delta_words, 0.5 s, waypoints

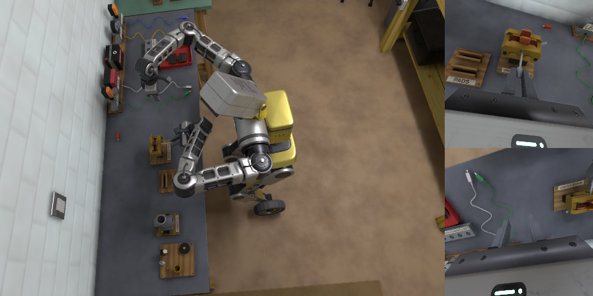R -411 1305 830, 0 100 -1, 7 -1 -100, 36. L -346 1396 629, -76 65 -5, -7 0 100, 13. Base. Camera 1505, -8 92 39, 100 9 0

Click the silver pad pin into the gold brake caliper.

R right 0 tipaway 0 L left 35 near 2 tipaway 0 close 12 B500500500
